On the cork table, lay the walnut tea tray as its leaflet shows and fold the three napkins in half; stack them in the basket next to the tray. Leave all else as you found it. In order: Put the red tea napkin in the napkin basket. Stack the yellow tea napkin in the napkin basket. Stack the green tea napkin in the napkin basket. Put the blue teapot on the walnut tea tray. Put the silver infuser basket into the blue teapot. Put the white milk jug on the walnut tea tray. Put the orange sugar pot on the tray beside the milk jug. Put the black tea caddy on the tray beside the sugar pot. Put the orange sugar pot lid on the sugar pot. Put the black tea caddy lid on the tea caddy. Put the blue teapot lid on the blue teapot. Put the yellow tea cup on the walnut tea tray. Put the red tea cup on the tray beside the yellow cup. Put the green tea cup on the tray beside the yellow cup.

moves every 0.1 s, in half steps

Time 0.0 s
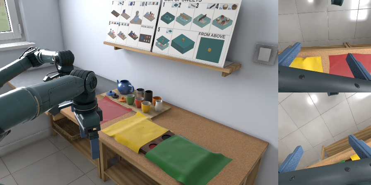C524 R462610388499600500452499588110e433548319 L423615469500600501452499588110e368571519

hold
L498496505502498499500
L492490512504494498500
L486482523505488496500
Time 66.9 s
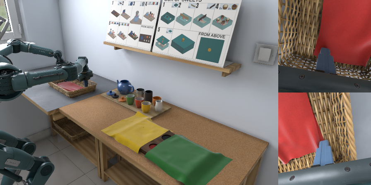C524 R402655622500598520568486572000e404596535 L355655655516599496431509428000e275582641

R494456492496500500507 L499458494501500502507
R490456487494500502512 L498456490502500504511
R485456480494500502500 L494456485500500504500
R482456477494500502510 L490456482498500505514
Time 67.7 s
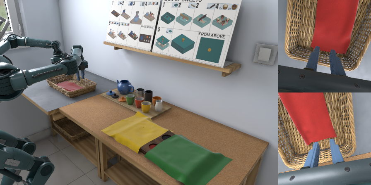C524 R396637614498599513569492572025e406586532 L352637650511599496431505428025e272573640

R481458476493500503500 L490456482498500505500e499472492
R479458476494500502505 L490458482498500505505
R482462477494500502500 L491462484
R486468482494500502500 L492468486500500504500
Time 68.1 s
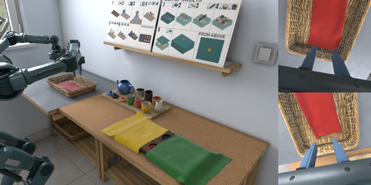C524 R392627609496600508569497573037e407581530 L350627646508600495431502427037e272568638

R488476488 L494476492
R492484491496500502500 L498484494499500503500
R496492495 L498490496
R499498498500500500503 L500496500500500500503
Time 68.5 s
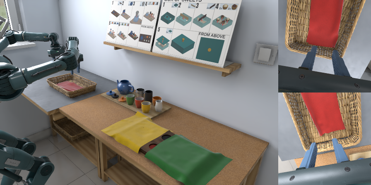C524 R390622606494600505569500572037e407579530 L349622644506600494431500427037e272566638

L500500500
hold
hold
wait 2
B500498500
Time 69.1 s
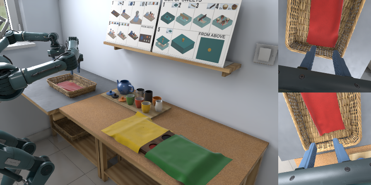C524 R390622606495600506569500572040e407579529 L349622644506600495431500427040e272566638

B500496500
B500494500
B500493500
B500491500
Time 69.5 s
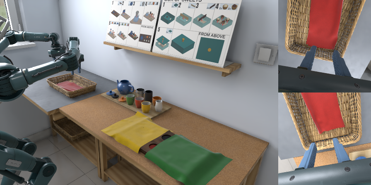C524 R392622604495600506569500572040e409579528 L351622642506600495431500427040e273566636

B500489500
B500487500
B500485500
B500484500
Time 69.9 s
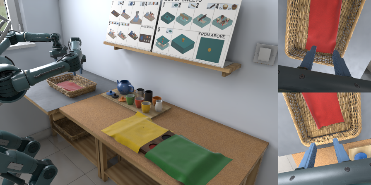C524 R396622600495600506569500572040e413579524 L355622638506600494431500427040e277566632

B500482500
B500480500
B500478501
B500477501
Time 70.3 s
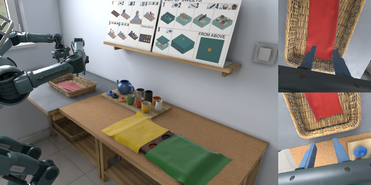C524 R402622594495600506569500573040e419579518 L361622632506600495431500427040e284566626

B500476500
B500474500
B499473500
B499472500
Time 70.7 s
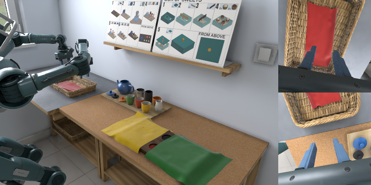C524 R411622585495600506569500573040e427579510 L370622623506600495431500427040e292566618

B500470500
B500468500
B500468500
B500467501
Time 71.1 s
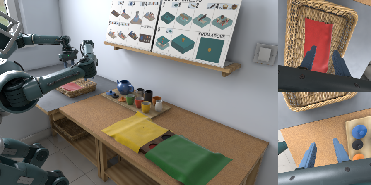C524 R421622575495600506569500573040e437579500 L381622613506600495431500427040e302566608

B500466501
B500464500
B500464500
B500463500
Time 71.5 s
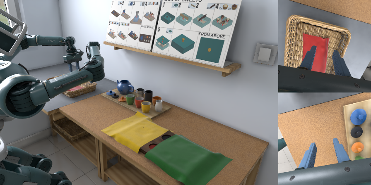C524 R433622565495600506569500573040e448579489 L392622602506600495432500427040e313566597

B500462500
B500462500
B499462501
B499461501
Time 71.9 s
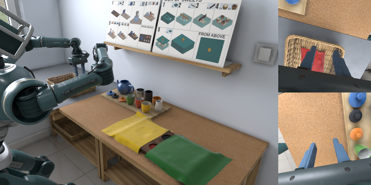C524 R445622553495600506569500573040e460579478 L404622591506600495432500427040e325566586

B500460500
B500460500
B500460500
B500460500
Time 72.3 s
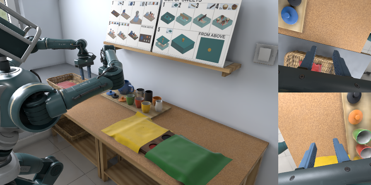C524 R456622542495600506569500573040e473579465 L415622580506600495432500427040e338566573

B500460500
B500460501
B500461501
B500461500
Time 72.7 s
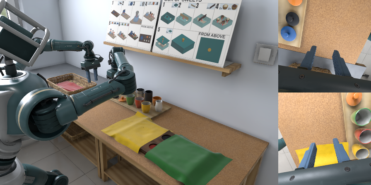C524 R470622528495600506568500573040e486579453 L429622566506600495432500427040e350566561

B500461500
B500462500
B499462500
B499462501
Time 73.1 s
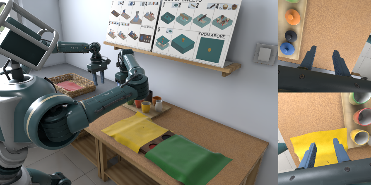C524 R483622516495600506568500573040e499579441 L442622554506600495432500427040e363566549

B500463501
B500464500
B500465500
B500466500
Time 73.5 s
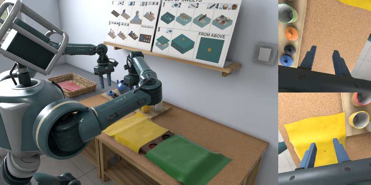C524 R494622506495600506568500573040e510579430 L453622543506600495432500427040e374566538

B500467500
B500469500
B500470501
B500471501
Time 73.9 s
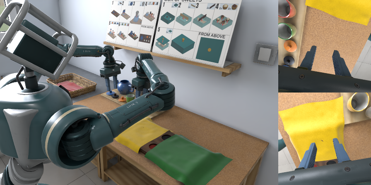C524 R503622497494600506568500573040e520579421 L462622535506600495432500427040e384566528

B500471500
B500473500
B500475500
B499476500
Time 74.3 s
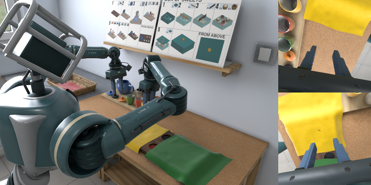C524 R512622488495600506568500573040e529579413 L471622526506600495432500427040e393566520

B499478500
B500480500
B500481500
B500482500
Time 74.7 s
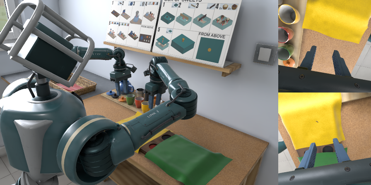C524 R518622483494600506568500573040e536579406 L477622520506600495432500427040e399566513

B500484500
B500486500
B500488500
B500490500
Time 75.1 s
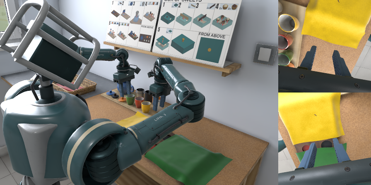C524 R523622478494600506568500573040e540579402 L482622515506600495432500427040e404566509

B500492500
B500494501
B500495501
hold
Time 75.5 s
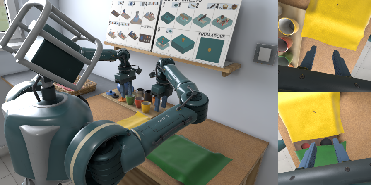C524 R525622476494600506568500573040e543579400 L484622514506600495432500427040e406566507

hold
hold
R497506497 L497508499
R495514493 L496516495
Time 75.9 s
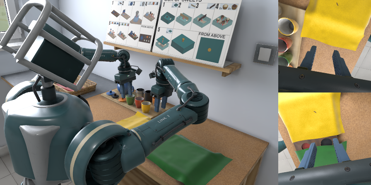C524 R524623476495600506568500573040e543579399 L484623513506600495432500427040e406566507

R494522492 L493526494
R489530490500500500503 L491534493500500500503
R486536487 L489542490
R487540484 L488548488500502500500
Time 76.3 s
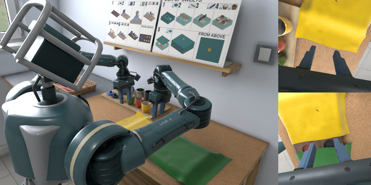C524 R522630473495600506568499573043e545582398 L481632511506600495432500427043e404569508

R487542484501502502500 L486548489
R485542485501502502503 L486548489499500498503
R487542484 L489548490
R488542488 L491550493
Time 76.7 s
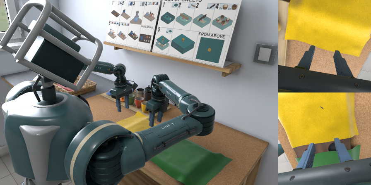C524 R519640469494600506569500573046e547587395 L479642509507600494431500427046e401574509

R492544492 L493552494e503512503
R496544495 L498550496e510512502
R498542496 L499544498
R500536500 L500540500
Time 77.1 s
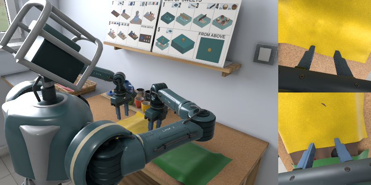C524 R518649468494600506569500573046e548591394 L478653508507600494431500427046e402577510

R500526500 L500530500
R500518500 L501520502
R500510500 L500510500
hold
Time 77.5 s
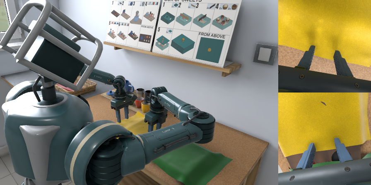C524 R518653468494600506569500573046e548594394 L478657508507600494431500427046e403579511

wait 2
L500502500
R500504500 L500504500
R498506501 L500506500
R498508501 L500506500
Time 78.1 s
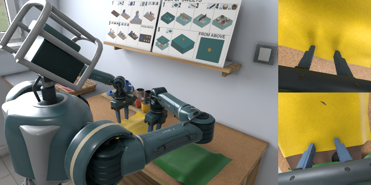C524 R518653468494600506569500573046e548594394 L478658508507600494431500427046e403580511

R500508500 L500506500
R500506500 L502506499
R500506500 L502506499
R500508500 L500506500
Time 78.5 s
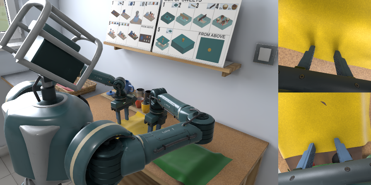C524 R518654468494600506569500573046e548594394 L478659508507600494431500427046e403580511

L500506500
L500508500
L500508500
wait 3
R500506500
hold
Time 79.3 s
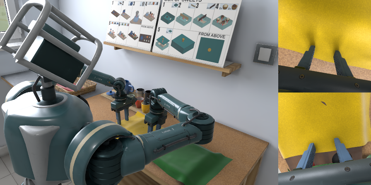C524 R518654468494600506569500573046e548594394 L478660508507600494431500427046e404581511

R500506500500500500494 L500506500500500500494
R500508500
hold
hold
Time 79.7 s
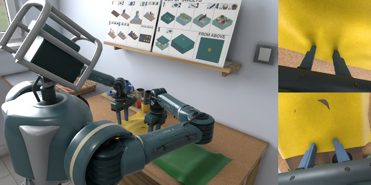C524 R518654468494600506569500573041e548594394 L478660508506600494431500427041e404581511

R501506502500500500495 L501508502500500500495
hold
L501506502
R500508500
R500508500500500500496 L500506500500500500495
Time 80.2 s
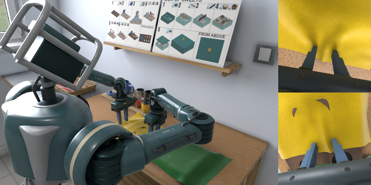C524 R518654468494600506569500573036e548594395 L478660508506600494431500427036e404581511

hold
L501508502
hold
R503506501500500500494 L500508500500500500495
L500506500
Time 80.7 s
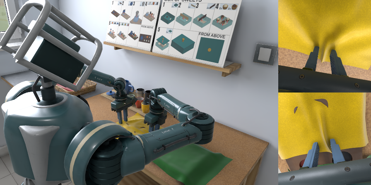C524 R517654468494600506569500573028e548594395 L478660508506600494431500427028e404581511

R500508500
hold
R502508499500500500496 L501508502498500501495
hold
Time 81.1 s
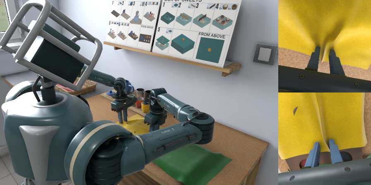C524 R518654468494600506569500573023e548594394 L478660508506600494431500427022e404581511

hold
hold
R503508501500502500495 L498506501500500500495
hold
L500508500
